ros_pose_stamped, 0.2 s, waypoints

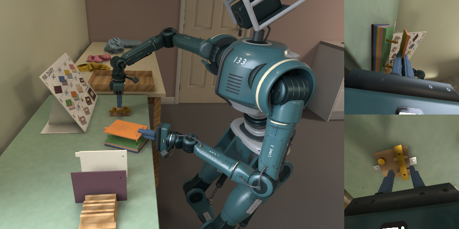R 492 -402 63, 1 0 -100, 15 99 0, 40. L 430 -90 65, 84 -54 1, 0 2 100, 4. Base. Camera 572 801 604, -26 -86 -45, -96 26 5
right_pose: {position: {x: 0.4917, y: -0.4024, z: 0.0632}, orientation: {x: 0.073, y: 0.997, z: 0.001, w: 0.005}}
right_gripper: {position: 0.0404}
left_pose: {position: {x: 0.4303, y: -0.0902, z: 0.0647}, orientation: {x: 0.616, y: 0.341, z: 0.337, w: 0.626}}
left_gripper: {position: 0.0044}
base: {forward: 0.0000, left: 0.0000, turn_left: 0.000}

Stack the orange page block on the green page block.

right_pose: {position: {x: 0.4915, y: -0.4024, z: 0.0632}, orientation: {x: 0.073, y: 0.997, z: 0.001, w: 0.005}}
left_pose: {position: {x: 0.4304, y: -0.0892, z: 0.0627}, orientation: {x: 0.616, y: 0.340, z: 0.338, w: 0.625}}
left_gripper: {position: 0.0004}
